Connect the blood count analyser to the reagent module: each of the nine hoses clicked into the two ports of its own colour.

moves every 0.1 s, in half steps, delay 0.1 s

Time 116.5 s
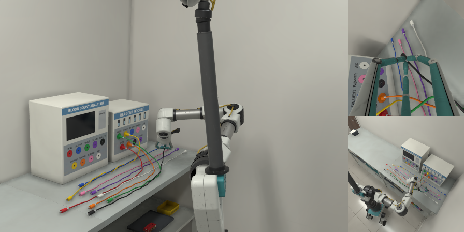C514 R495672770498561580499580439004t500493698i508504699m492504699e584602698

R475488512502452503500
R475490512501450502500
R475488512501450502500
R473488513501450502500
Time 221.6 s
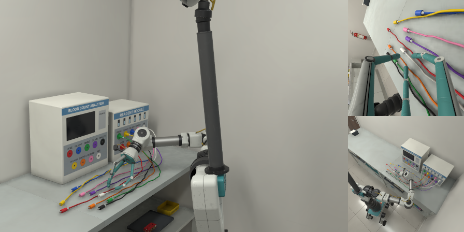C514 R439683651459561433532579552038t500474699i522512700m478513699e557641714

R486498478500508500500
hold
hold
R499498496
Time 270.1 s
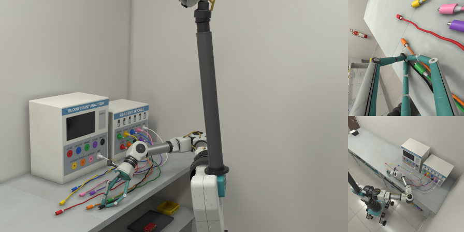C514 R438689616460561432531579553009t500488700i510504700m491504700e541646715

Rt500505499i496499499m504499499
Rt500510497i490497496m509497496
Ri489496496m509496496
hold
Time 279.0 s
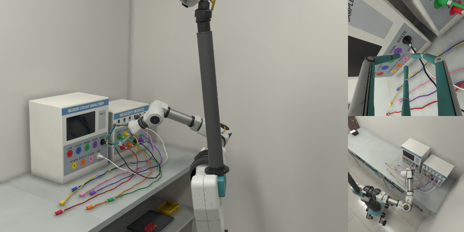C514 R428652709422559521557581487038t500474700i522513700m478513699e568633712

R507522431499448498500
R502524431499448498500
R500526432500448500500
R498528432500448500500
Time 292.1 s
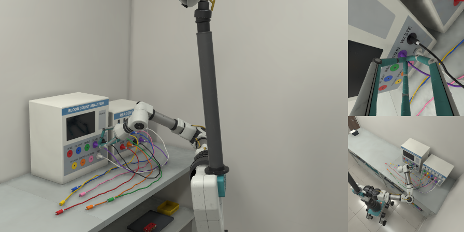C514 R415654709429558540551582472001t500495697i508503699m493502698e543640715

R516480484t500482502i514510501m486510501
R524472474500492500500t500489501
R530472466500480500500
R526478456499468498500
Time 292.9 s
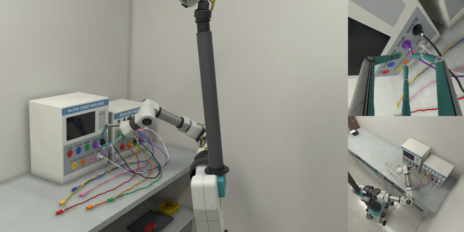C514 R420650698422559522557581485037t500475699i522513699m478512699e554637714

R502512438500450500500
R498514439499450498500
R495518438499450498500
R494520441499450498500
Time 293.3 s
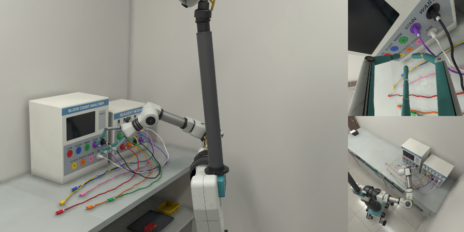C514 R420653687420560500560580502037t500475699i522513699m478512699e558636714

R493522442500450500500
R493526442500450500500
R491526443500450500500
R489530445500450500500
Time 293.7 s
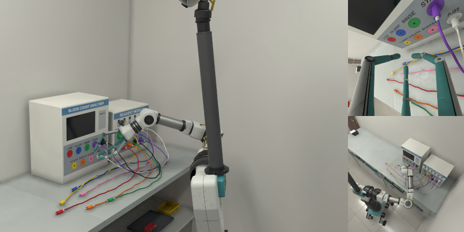C514 R419656677423560480558580516037t500475699i522513699m478512699e557637714

R488530446500450500500
R488534446500450500500
R488536446500450500500
R487540448500450500500e443526502
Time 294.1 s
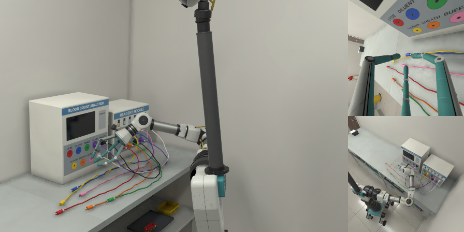C514 R417662666433561458551579534037t500475699i522513699m478512699e549641715

R487542451499450498500
R485544452500450500500
R485546452502450499500
R484548455502450499500
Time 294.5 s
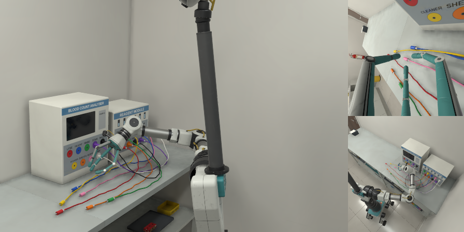C514 R416669659446561442541579545037t500475699i522513699m478512699e541644715

R484548458502454499500
R486550461500464500500
R488550465500478500500
R493538471500488500500
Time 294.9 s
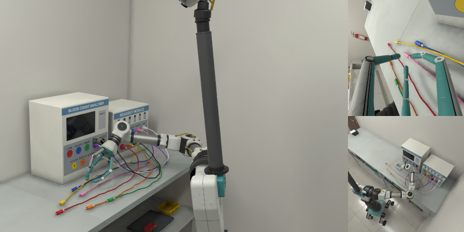C514 R414678651464561430528579555037t500475699i522513699m478512699e527652712

R497524481
hold
R501504494
hold
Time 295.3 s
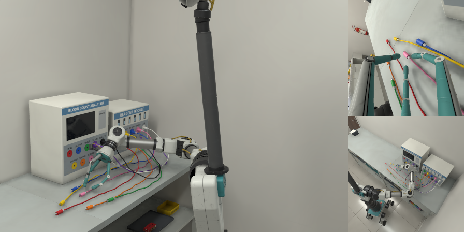C514 R413683648467561429526579556037t500475699i522513699m478512699e525653712

hold
hold
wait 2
R494508484t500505500i496497500m504498500
R488520472t500510500i491495500m509495500
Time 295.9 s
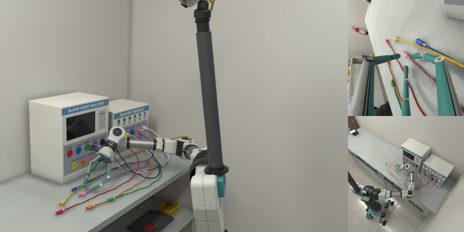C514 R413683648466561429526579556035t500476699i521512699m479512699e525653712

R486526468t500503499i495497499m504498499
R491526475t500501500i499500500m500500501
R496520486t500503501i498499501m502499501
R499514491t500503499i496498499m504498499
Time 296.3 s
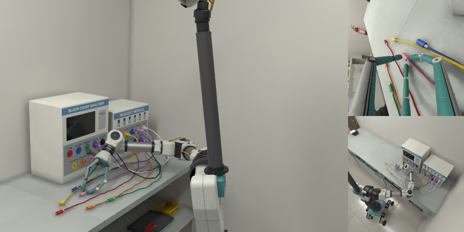C514 R411688644467562429526579556024t500482700i516509699m484510700e523656711

R499508491t500501500i499499500m501499500
R499504491t500502499i498499499m502499499
R498500489t500507499i493496498m507496498
R499500491t500511497i488493496m512494496
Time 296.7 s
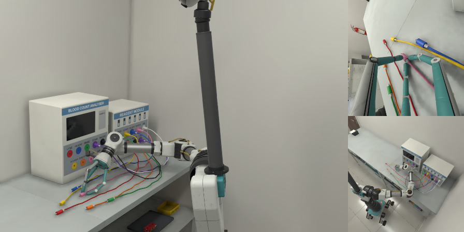C514 R410689643466562429526579556012t500487698i511506698m489506698e522656711

Rt500509497i489494496m511494496
R502498499t500494502i505503502m495503502
Rt500492503i506504503m494504503
R503498501t500492503i507505503m494504503
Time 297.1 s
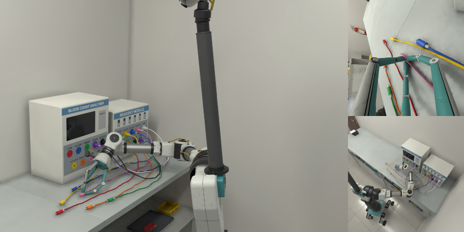C514 R410689642466561429526579556014t500485699i511506699m489506699e522656711

Rt500499501
Rt500502499m497503501
Rt500502499m497504501
hold
Rt500505500i496499500m504499500
R502504499i495498500m505498500
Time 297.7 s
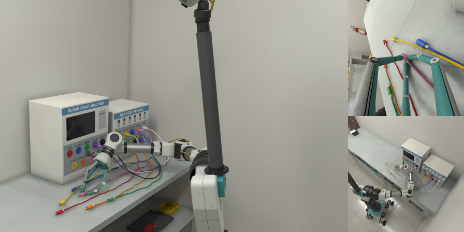C514 R410689642466561429526579556017t500485699i513506700m487507700e522656711

Rt500505500i495498500m505498500
Rt500501500i498500500m502500500
R502502496t500506498i493498498m507498498
Rt500508497i491497496m509497496
hold
Ri493496497
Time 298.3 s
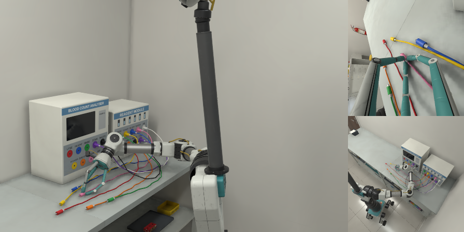C514 R410689643466561429526579555007t500490699i508504699m491504699e522656711

Ri492496497m509496497
R501498497
R501496497
R501492497
R502482499
R504464502
R506452506t500507498i491495497e502480503
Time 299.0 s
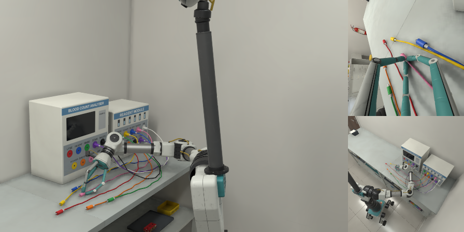C514 R410688643467561429526579556006t500491699i508504699m491504699e522656711

R508448509t500508497i490494496m511494496
R507458507t500509497i488493495m512493495
R505474504i487492494m514493494
hold
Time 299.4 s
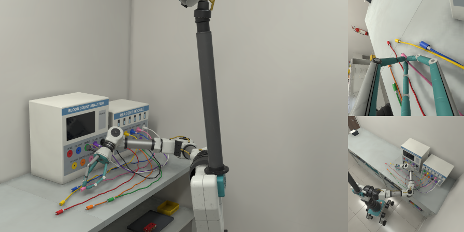C514 R411682644466561429526579556005t500492698i508504699m492504699e522653711

hold
hold
hold
R508492502500508500500
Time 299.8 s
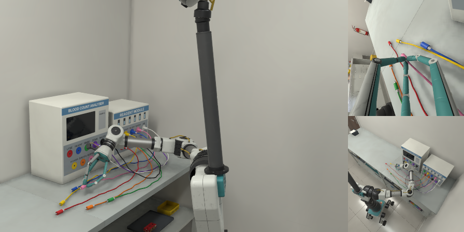C514 R411680644466561429526579556005t500492698i508504699m492504699e522653711

R516486506500518500500
R528480517500532500500
R536476524499540503500
R537476533499548503500
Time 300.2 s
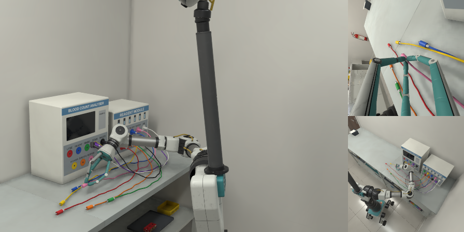C514 R413679647459562433532579553005t500492698i508504699m492504699e527651713

R536478536499550503500
R534480540498550501500
R529484540498550501500
R528486542498550501500
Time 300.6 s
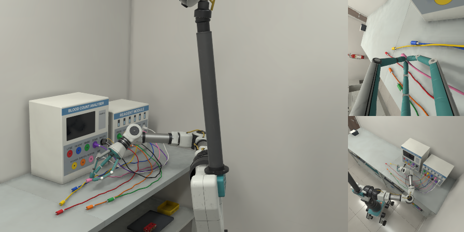C514 R418675655439560448546580540005t500492698i508504699m492504699e548643715

R526488543499550503500
R525488541499550503500
R523488542499550503500
R521490542498550501500
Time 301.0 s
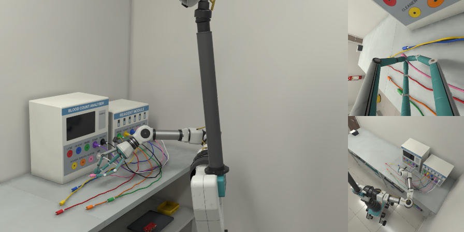C514 R421674663426559467554581525005t500492698i508504699m492504699e559637714

R519490543498552501500
R519492543498552501500
R518492541500552500500
R515492543501552502500
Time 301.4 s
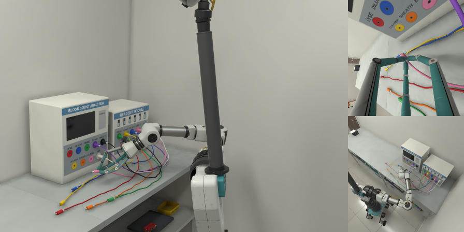C514 R423673671420559486558581511005t500492698i508504699m492504699e564634713

R512490543499552503500
R508492545499552503500
R508490545499552503500
R504492545499552503500
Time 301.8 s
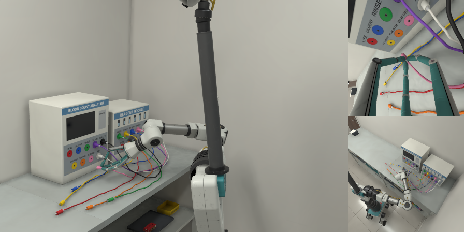C514 R425672680419558509557582494005t500492698i508504699m492504699e564634713

R500492546499552503500
R494492545499552503500
R487494545499550503500
R475498546500536500500
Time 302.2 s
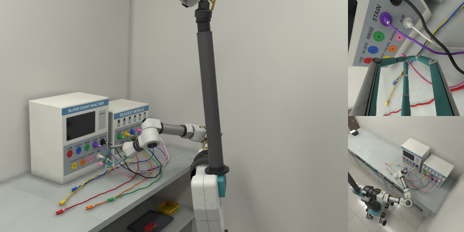C514 R425671691425557534551582476005t500492698i508504699m492504699e553638714

R466500547500522500500
R468500536
R477498523
R488498508
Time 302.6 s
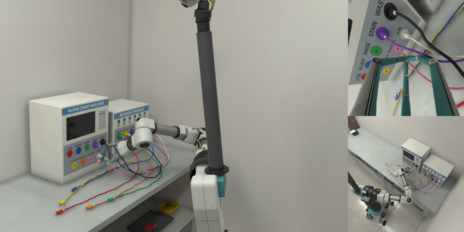C514 R420672698428557541549582471005t500492698i508504699m492504699e547641715

hold
hold
hold
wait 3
R489496505500498500500
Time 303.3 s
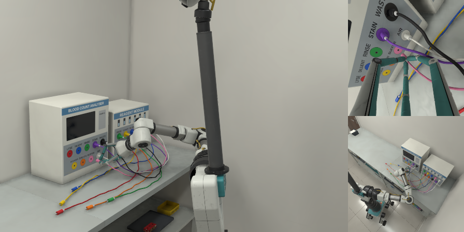C514 R419672698428557541549582471005t500492698i508504699m492504699e546641715

R476498511502496499500
R470498516
R470498513
R479496509500500500500
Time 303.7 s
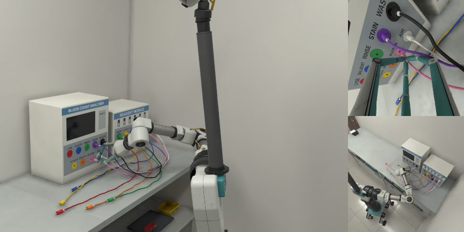C514 R415672700428557540550582472005t500492698i508504699m492504699e545642715

R487496506
R491496504
R492496503
R489494505
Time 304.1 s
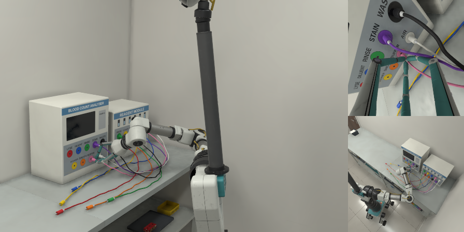C514 R413672702428557540550582472005t500492698i508504699m492504699e542643715

R484492508
R479492512e487498499
R474492515
R475492517
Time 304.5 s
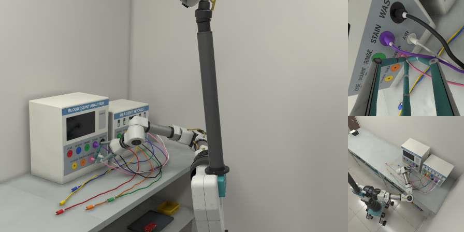C514 R411671703429558540550582472005t500495698i508507699m492507699e540643715

R475492517t500506498
R480496513
R485496510
R493500504
